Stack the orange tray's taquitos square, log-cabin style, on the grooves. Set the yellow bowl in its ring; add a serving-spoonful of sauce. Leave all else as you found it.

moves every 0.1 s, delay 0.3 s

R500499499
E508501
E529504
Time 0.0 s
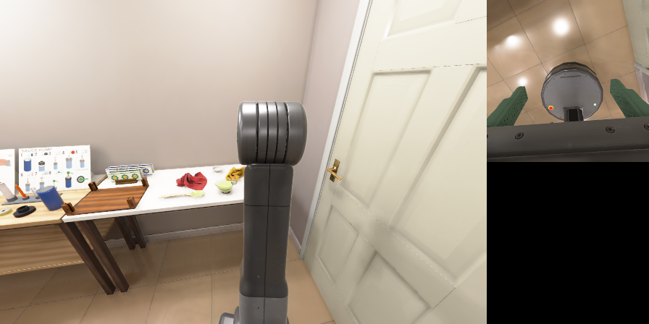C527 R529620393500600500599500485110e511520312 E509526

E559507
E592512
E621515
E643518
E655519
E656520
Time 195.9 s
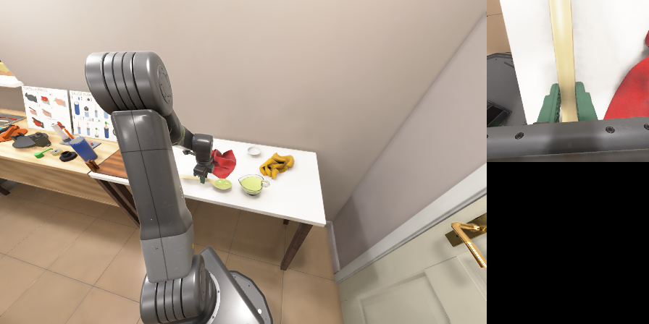C542 R452655383483599504525500597019e455524324 E458542

hold
hold
hold
R499499499500500500517
hold
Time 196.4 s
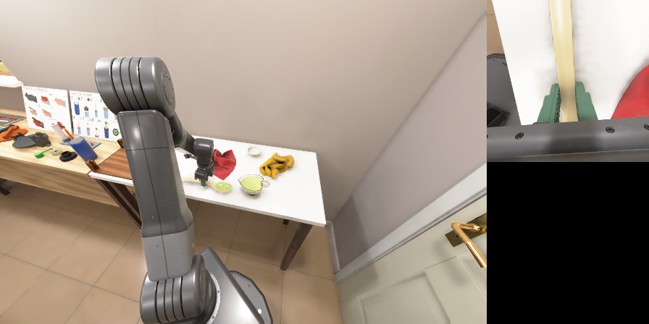C542 R452658383483598504525500597019e454525326 E458542

hold
hold
hold
hold
hold
hold
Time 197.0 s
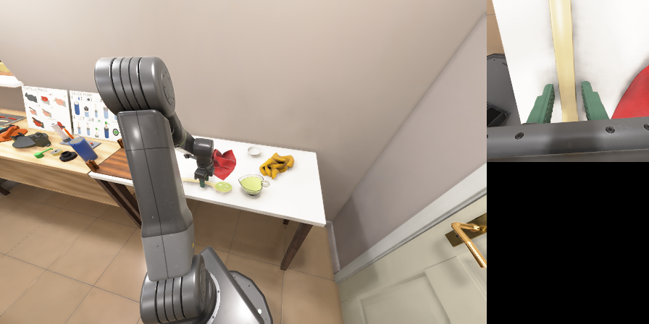C542 R451658383483598504525500597036e454525326 E458542

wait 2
R500491499500500500534
R500480499
R500466499
R500456497
R498452491
R496453483
R494458474
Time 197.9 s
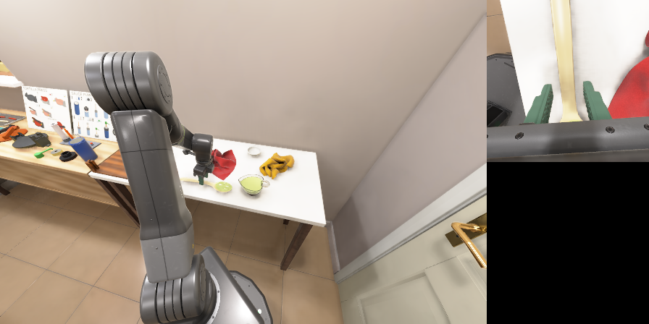C542 R451648383483598504525500597062e456520316 E458542

R493464469
R494474472
R495483481
R497492490
hold
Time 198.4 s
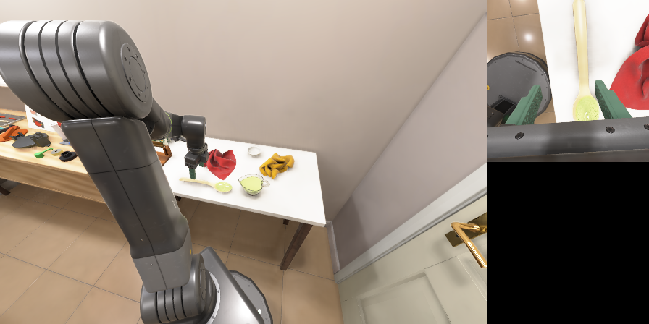C542 R449626372483598505525500597070e458512294 E458542

hold
hold
hold
hold
hold
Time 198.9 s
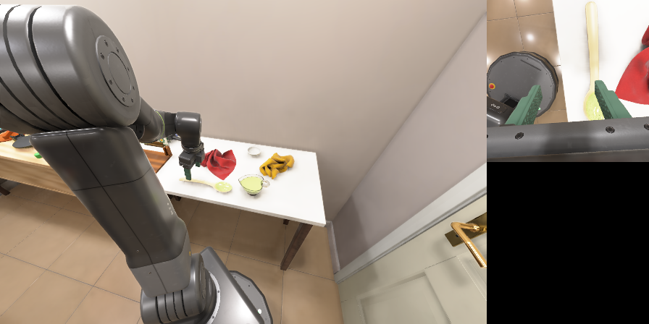C542 R448623368483598504525500597070e459511290 E458542

hold
hold
hold
hold
hold
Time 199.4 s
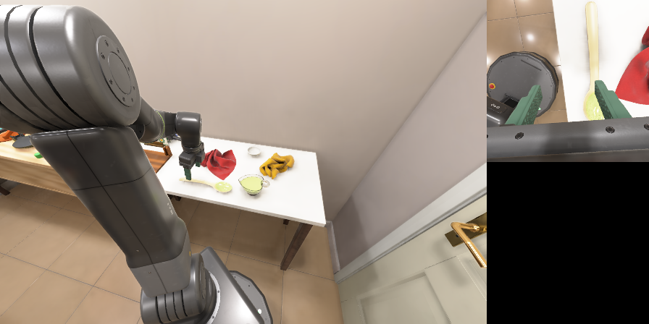C542 R448623368483598504525500597070e459511291 E458542

hold
hold
hold
hold
hold
